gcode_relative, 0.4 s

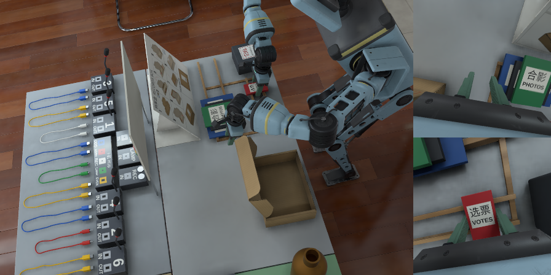R 459 -14 800, 20 -1 -98, 2 -100 2, 57. L 635 264 870, 23 -3 -97, 2 -100 3, 36. Base. Camera 747 1270 2407, -1 -56 -83, -98 17 -10

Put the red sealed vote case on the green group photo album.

T1 G91 G1 X9.6 Y5.8 Z32.9 A0.0 B0.0 C0.0 S40.5
